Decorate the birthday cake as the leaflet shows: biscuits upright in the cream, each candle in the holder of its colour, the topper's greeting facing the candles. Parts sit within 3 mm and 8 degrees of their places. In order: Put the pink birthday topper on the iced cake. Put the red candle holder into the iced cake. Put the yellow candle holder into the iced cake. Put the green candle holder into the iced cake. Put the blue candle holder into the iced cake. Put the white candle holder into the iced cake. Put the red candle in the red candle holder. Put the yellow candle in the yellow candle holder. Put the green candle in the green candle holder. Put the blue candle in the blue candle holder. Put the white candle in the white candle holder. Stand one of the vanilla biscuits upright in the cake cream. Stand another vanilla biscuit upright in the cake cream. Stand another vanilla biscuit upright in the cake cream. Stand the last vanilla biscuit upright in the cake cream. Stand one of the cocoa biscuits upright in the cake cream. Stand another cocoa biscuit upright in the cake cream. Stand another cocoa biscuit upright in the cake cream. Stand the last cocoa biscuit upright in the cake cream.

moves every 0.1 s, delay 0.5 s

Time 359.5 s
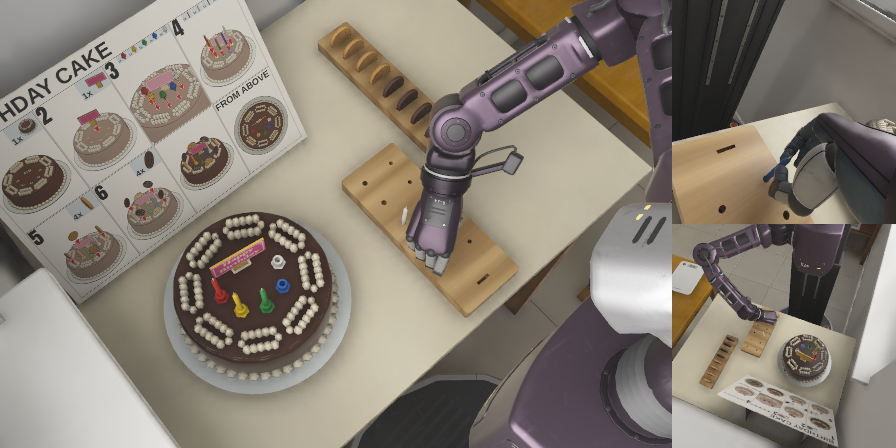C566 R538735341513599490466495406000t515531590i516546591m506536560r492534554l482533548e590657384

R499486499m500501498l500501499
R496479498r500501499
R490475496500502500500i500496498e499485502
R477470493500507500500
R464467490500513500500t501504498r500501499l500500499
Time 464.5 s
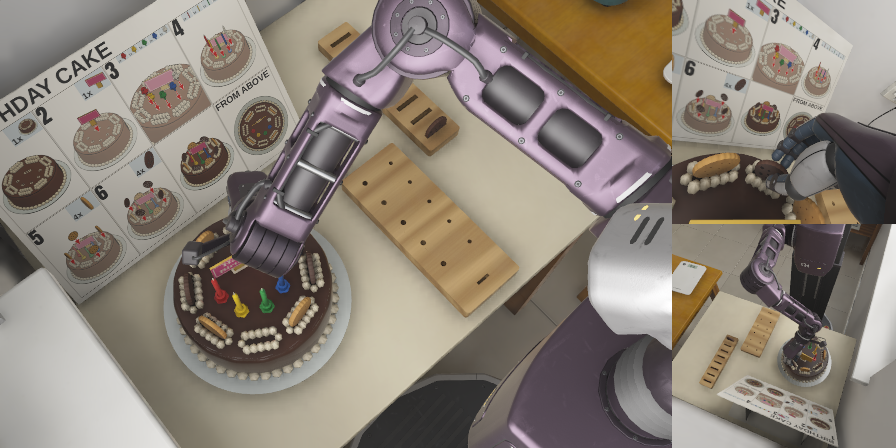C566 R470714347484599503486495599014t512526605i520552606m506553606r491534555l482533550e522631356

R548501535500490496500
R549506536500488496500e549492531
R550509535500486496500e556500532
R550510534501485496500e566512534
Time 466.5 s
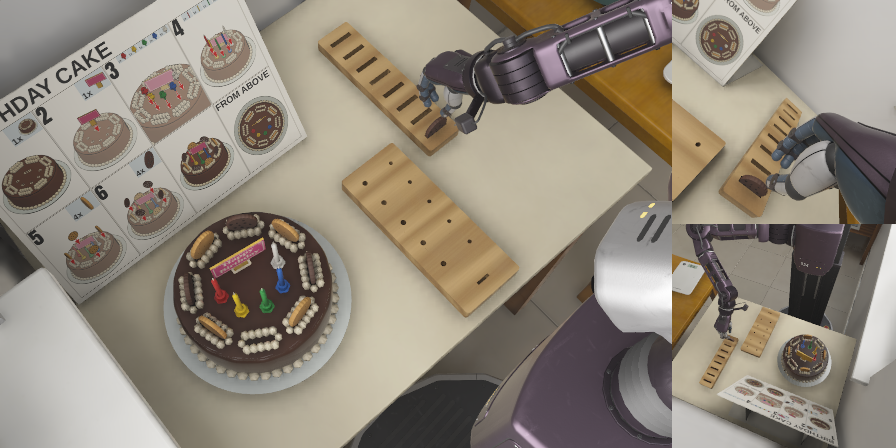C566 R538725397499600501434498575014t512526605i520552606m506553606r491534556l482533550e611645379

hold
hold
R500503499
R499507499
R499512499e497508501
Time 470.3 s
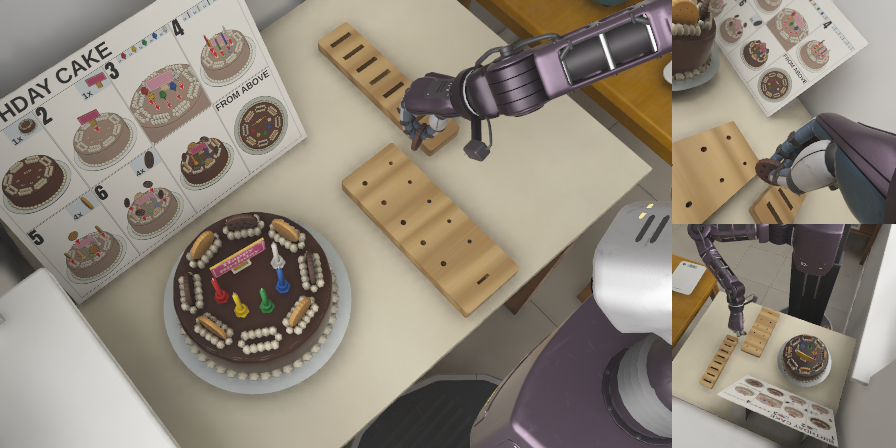C566 R527716378498600502408498539002t512532605i519547606m505547606r492535549l482534544e611647379

R480486468500468500500
R481487468500468500500
R481487468500468500500
R480488467500468500500
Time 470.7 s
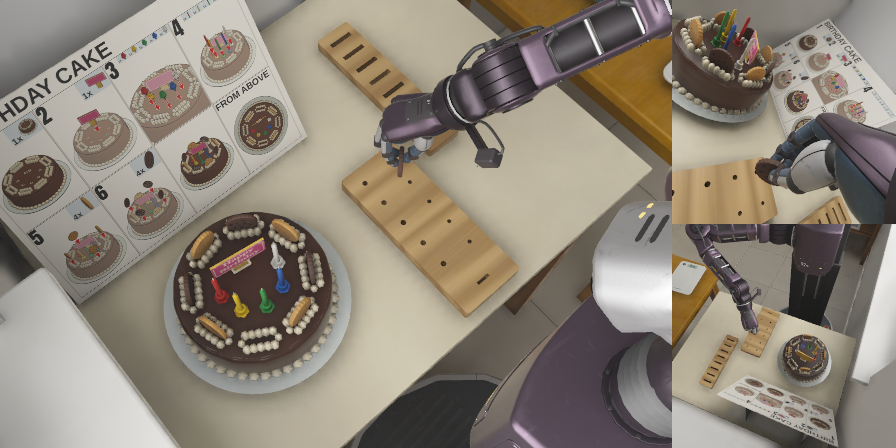C566 R520710364498600500400498499002t512532605i519547606m505547606r492535548l482534544e605642381

R479489467500468500500
R479490467500468500500
R479490467499468499500
R478490467499468500500e453502498
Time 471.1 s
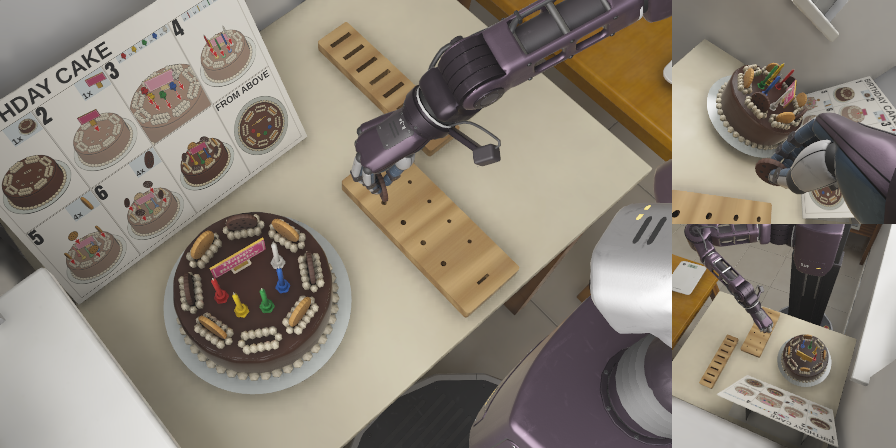C566 R514706354498600500407498464002t512532605i519547606m505547606r492535548l482534544e597640383

R477490466500468500500
R476491465500468500500
R474493463500468500500
R471495462499469500500
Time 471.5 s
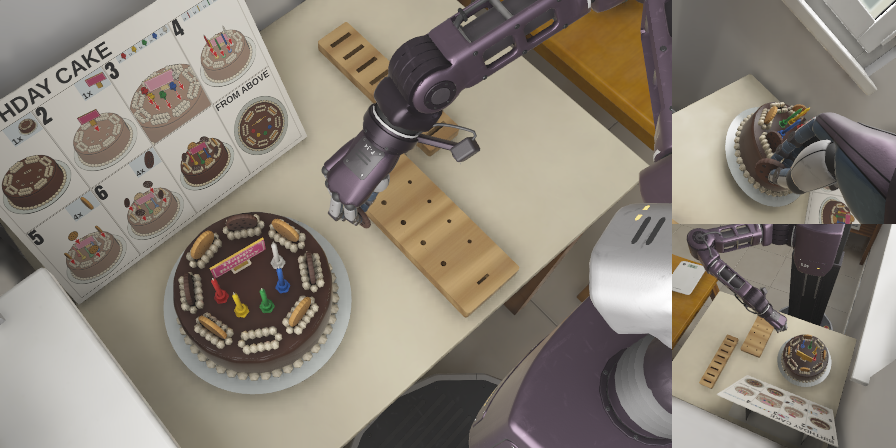C566 R507702342499600500429499429002t512532605i519547606m505547606r492535548l482534544e582637384

R467497460500469500500e437509475
R465501459500470500500e436509468
R463510461500473501500e440514464
R465519467500479501500
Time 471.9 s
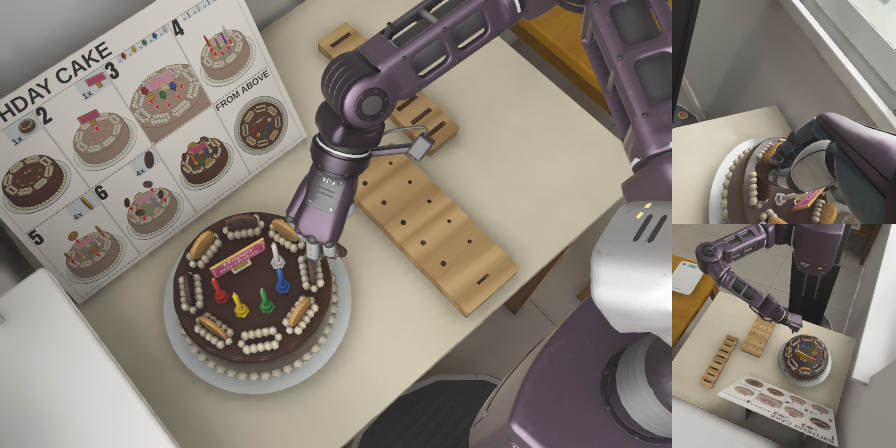C566 R497698328500600499469499405002t512532605i519547606m505547606r492535548l482534544e558639381

R474526478500487501500
R485527488
R495521496
R499513499
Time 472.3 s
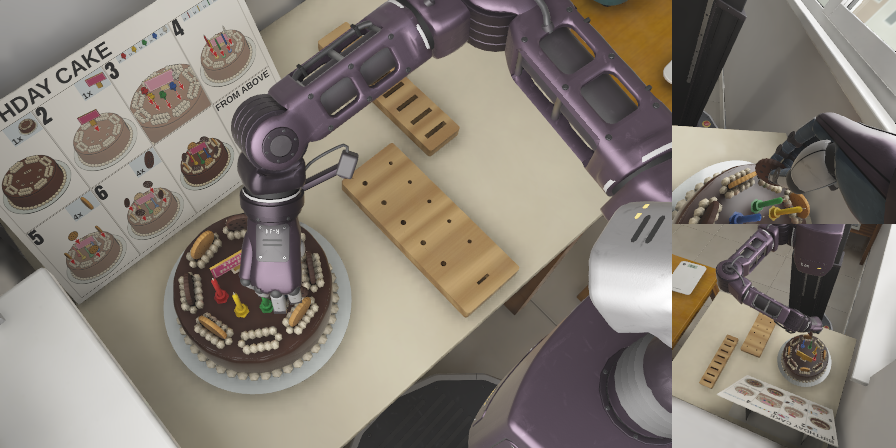C566 R486698315501600498503498400002t512532605i519547606m505547606r492535548l482534544e541641374

R500506499
hold
hold
hold
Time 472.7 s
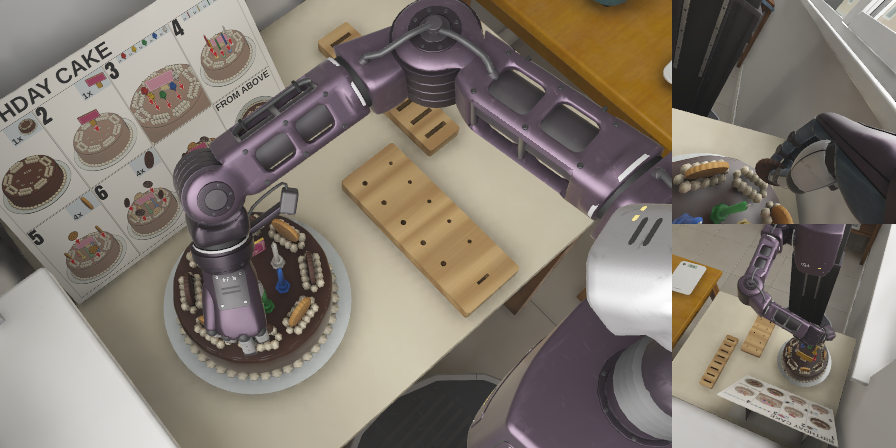C566 R477707308501600498519498402002t512532605i519547606m505547606r492535548l482534544e526649363

R501501501499500499500
R502502502498500499500
R501503502497499499500
R501503501
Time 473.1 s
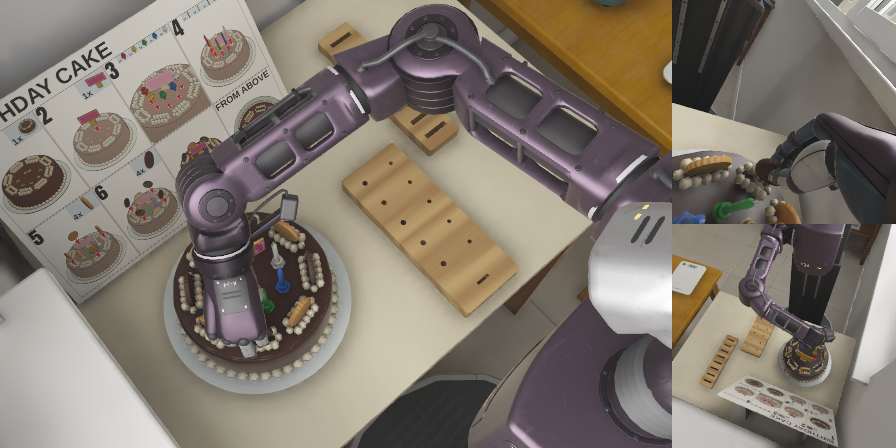C566 R477709308500600498519498402002t512532605i519547606m505547606r492535548l482534544e526652362

R500504499
R500506498
R500507498t500508497i500495498e498501498
R500508499
R500507500
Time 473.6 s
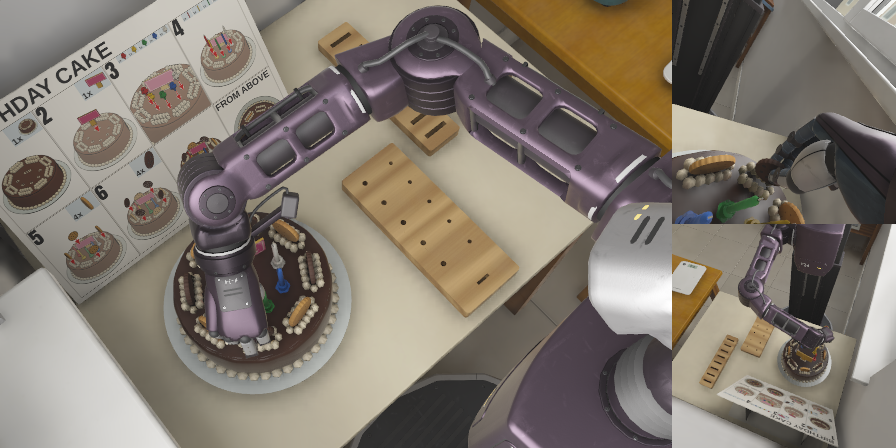C566 R477710309501600496519496402002t512532605i519547606m505547606r492535548l482534544e526653363

R501507499
R501504499
hold
hold
